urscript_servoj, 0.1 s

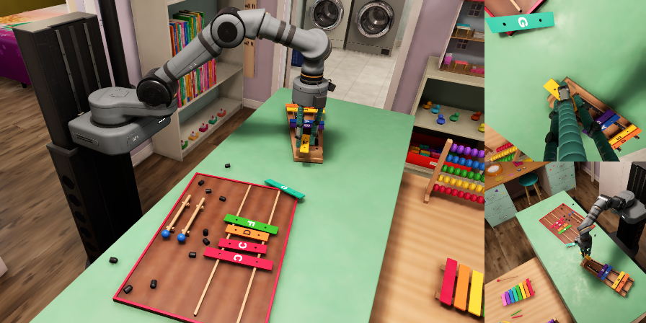R joints -21 -1 42 66 -24 85 71, 628 225 83, 1 1 -100, -96 -27 -1, 37. Torso joints 700. Base. Camera 878 -704 665, -36 73 -58, 89 46 2
servoj([-0.3649, -0.0121, 0.7370, 1.1446, -0.4240, 1.4848, 1.2467])
rq_move(180)
set_torso([0.700])
set_base([0.000, 0.000, 0.0000])

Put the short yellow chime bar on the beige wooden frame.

servoj([-0.4428, -0.0159, 0.8246, 0.9661, -0.4720, 1.5997, 1.4328])
rq_move(196)
